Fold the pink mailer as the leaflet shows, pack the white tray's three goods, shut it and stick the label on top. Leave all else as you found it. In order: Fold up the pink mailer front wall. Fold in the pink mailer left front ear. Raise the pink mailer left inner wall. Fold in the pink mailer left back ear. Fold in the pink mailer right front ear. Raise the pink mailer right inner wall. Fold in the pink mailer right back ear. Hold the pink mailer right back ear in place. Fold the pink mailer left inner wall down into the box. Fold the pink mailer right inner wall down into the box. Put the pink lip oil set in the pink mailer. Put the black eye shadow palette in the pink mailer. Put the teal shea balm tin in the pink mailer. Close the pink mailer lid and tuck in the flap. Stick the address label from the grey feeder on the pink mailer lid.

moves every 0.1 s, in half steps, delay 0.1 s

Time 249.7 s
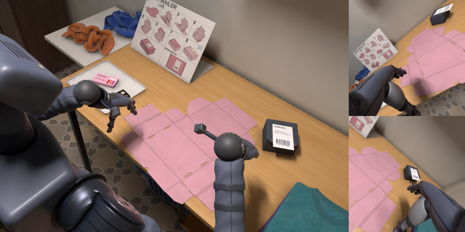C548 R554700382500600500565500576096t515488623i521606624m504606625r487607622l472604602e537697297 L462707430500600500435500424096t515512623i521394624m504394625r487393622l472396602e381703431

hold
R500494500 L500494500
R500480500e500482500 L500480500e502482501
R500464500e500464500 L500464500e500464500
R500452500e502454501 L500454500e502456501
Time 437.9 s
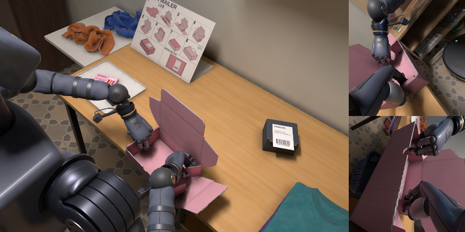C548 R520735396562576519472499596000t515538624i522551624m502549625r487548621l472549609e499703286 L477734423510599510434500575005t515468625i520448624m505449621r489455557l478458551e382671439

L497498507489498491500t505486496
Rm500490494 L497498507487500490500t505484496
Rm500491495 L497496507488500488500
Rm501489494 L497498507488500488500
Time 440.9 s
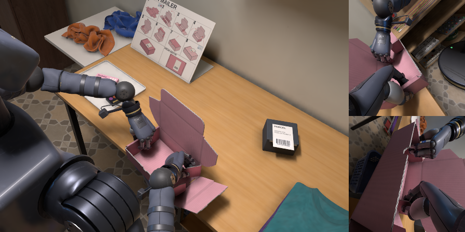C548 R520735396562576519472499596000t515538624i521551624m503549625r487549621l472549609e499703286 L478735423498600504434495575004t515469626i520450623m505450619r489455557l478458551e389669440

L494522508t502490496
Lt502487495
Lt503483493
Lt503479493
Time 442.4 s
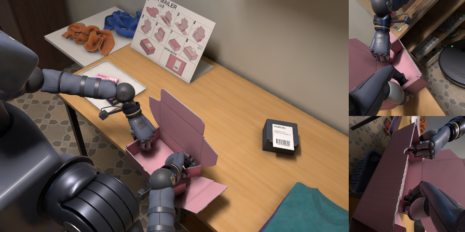C548 R520735395562576519472499596000t515538624i521550624m503549625r487549621l472549609e499703286 L478735423498600506434494575004t516470626i520452622m505452618r489456555l478458550e389670439

L489542515
L489546515
L489548515
L487552514
L486554516
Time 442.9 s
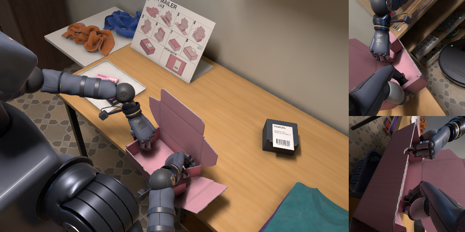C548 R520735395562576519472499596000t515538624i521550624m503549625r487549621l472549609e499703286 L478735423499600507434494575004t516470626i520452622m505452618r489456555l478458550e389670439

L486556516t498491496
L486556516493498506500t499487494
L486556516t499483492
Lt500476491
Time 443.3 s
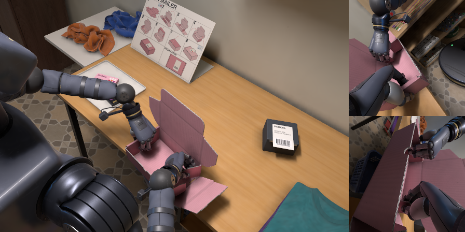C548 R520735395562576519472499596000t515538624i521550624m503549625r487549621l472549609e499703286 L479736423499600508434493575004t516472625i520453621m505453617r490457553l478458550e390670439

Lt500471490
L484550517t500472491
R504514506497502503500 L484540517488498503500
R504514506496502505500 L485528515485496500500
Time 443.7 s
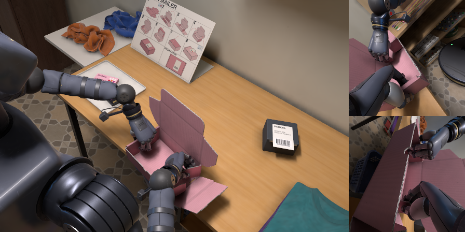C548 R520735395562576519472499596000t515538624i521550624m503549625r487549621l472549609e499704286 L479736423499600508435493575004t516472625i520453621m505453617r490457553l478458550e390670439

R504512506496502505500 L485516513485496500500
R505512504496502505500 L488506512486496498500
R505510502495502506500 L489496510484496497500
R508510501 L492488507485496495500
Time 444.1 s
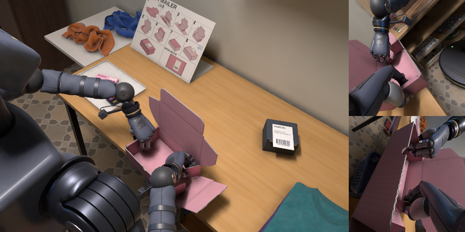C548 R520734396560578517472501596000t515538624i521550624m503549625r487549621l472549609e500704287 L478735423501600503435498576004t515471625i520451622m505452619r489456556l478458551e387671439

R509510500497500503500 L495486506482496492500
L495492506480496487500
R506514496497502501500 L495496506480496487500i500509496m500507495
L496500505483498488500
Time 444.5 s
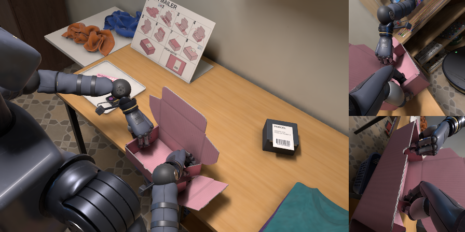C548 R520734396559579516471502596000t515538624i521550624m503549625r487550621l472549609e501703288 L477733424508599493434510575005t515470625i520450623m506450620r489455557l478458551e383673438

L498504505m499508494e493504497
L498508505
L498512505497498503500
L498514505
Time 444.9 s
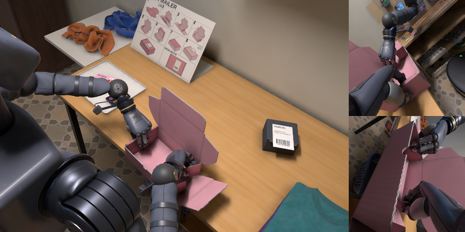C548 R520734396559579516471502596000t515537624i521550624m503549625r487549621l472549609e501703288 L477733424512599489435516575005t515470625i521450623m505450620r489455558l478458551e383673437

L497518507497498503500
L497520507497496503500
L497524507498496505500
L496528509
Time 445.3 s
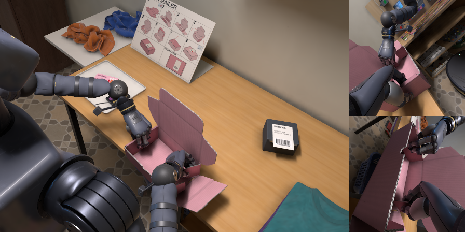C548 R520734396559579516471502596000t515537624i521550624m503549625r487549621l472549609e501703287 L477734424512599491435515575005t514471625i521451623m505451619r489455557l478458551e383673437

R508512501 L494532508
L493536510
L493536510495498506500
hold
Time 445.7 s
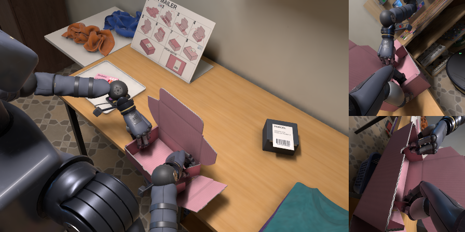C548 R520734396559579516471502596000t515537624i521550624m503549625r487550621l472549609e501703288 L477734424512599493435513575005t515471625i521451623m505451619r489455557l478458551e383673437

hold
L493540510
L492544512493496506500
L492548512
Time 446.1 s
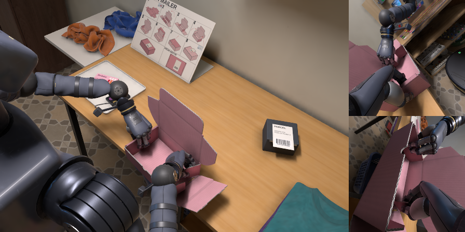C548 R520734396559579516471502596000t515537624i521550624m503549625r487550621l472549609e501703288 L477734424512599494435512575005t515471625i521451623m505451619r489455556l478458551e383673437

L492552512494496508500
L490554513
L490556513
L490558513
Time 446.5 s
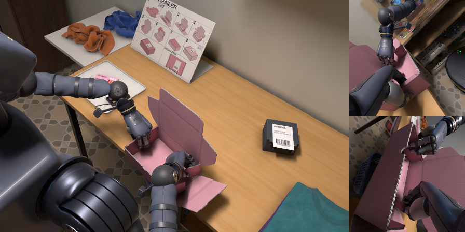C548 R520734395559579516471502596000t515537624i521549624m503549625r487550621l472549609e501703288 L477734424511599495435511575004t515471625i521452622m505451618r489456556l478458551e384673438

L490560513
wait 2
L490552513
L488542512
L490534513487496505500
L491526511
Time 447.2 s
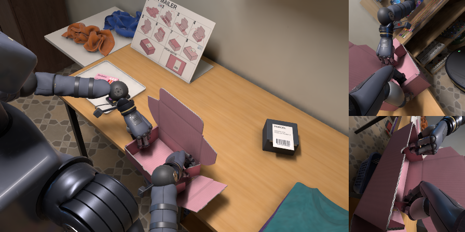C548 R520734396559579516471502596000t515537624i521549624m503549625r487550621l472549609e501703288 L477734424511599496435510575004t515471625i521451623m505451618r489456556l478458551e384673438

R509510504497502503500 L491518509488496503500
R509510504495502506500 L491510509
R511508505494502508500 L492502507490496502500
R512506503492502507500 L495494506491496500500
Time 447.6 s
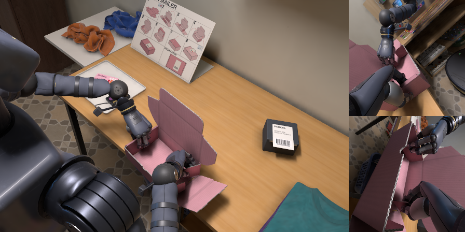C548 R520734396557581515471503596000t515537624i521549624m503549625r487549621l472549609e502703289 L477734424510599492435513575005t514470625i521451623m505450619r489455557l478458551e383673438

R513506501493502506500 L495494506
R512508499493502506500
R512510499496502505500 Li499510495m500509494
R511510500496502505500
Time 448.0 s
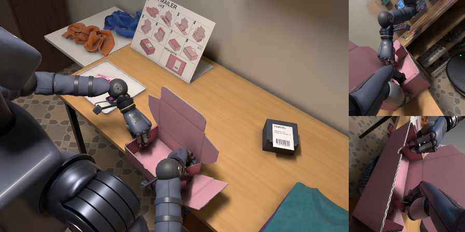C548 R520734397554583511471506596000t515537624i521549624m503549625r487549621l472549609e504703291 L477733424511599490434515574005t515469625i521450623m505450620r489455558l478458551e382673438

hold
Rt507526488i498490495 Lt501476491
R510510498
hold
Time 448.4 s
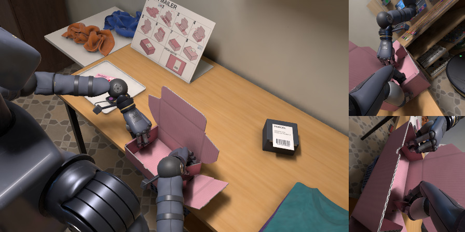C548 R520734397553584510471507595000t515537624i520550624m503549625r487549621l472549609e505703292 L477733424511599489434515574005t515469625i522450623m505450620r489455558l478458551e382673437

Rt507526489i500492497
L494506504497496501500
L494508504499494502500
L494512504
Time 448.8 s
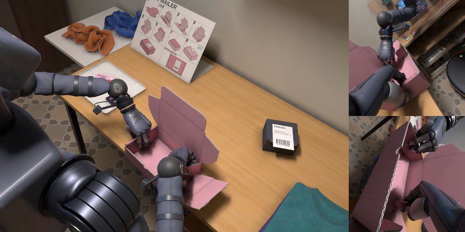C548 R520734397553584510471507595000t515537624i520550624m503549625r487549621l472549609e505703292 L477733424511599489433515573005t514470625i522450623m505450620r489455558l478458551e382673437

L493516506499496502500
Rt506526489i500491496 L490520507
L490524507498498504500e497500501
L491526509498498505500
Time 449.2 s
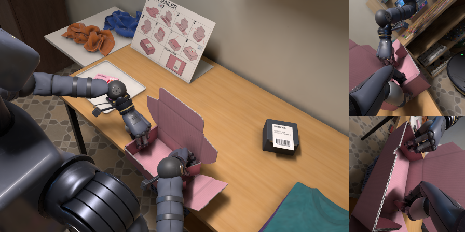C548 R520734397553584510471507595000t515537624i520550624m503549625r487549621l472549609e505703292 L476734423511599492433513573005t514470625i522450623m505450620r489455557l478458551e381673438

L490528508
L490532508
L489534510495496506500
L487536509
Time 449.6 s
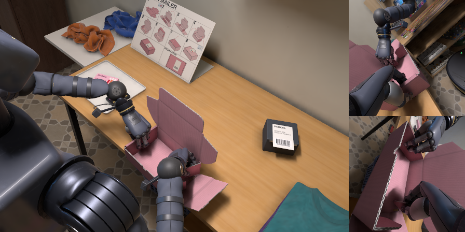C548 R520734396553584510471507595000t515537624i520549624m503549625r487549621l472549609e505703292 L476734424511599494433512573005t514470624i522450623m505450620r489455557l478458551e382672438

hold
L487534509493498506500
hold
Lt501482494i499507497m500507496
L490528508t500494499i500503499m500502499
